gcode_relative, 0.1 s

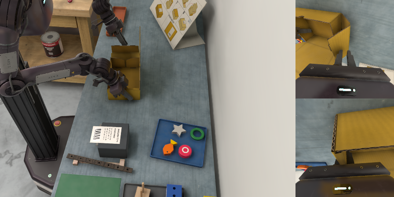R 413 -103 23, 53 -5 -85, 9 100 0, 9. L 400 165 110, 48 -36 -80, 16 93 -33, 13. Base. Camera 406 -955 1020, 7 64 -77, 100 -8 2

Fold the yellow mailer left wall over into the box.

T1 G91 G1 X0.0 Y0.0 Z0.0 A0.0 B0.0 C0.0 S0.0
T2 G91 G1 X0.4 Y-0.7 Z0.1 A0.1 B-0.3 C0.1 S53.4
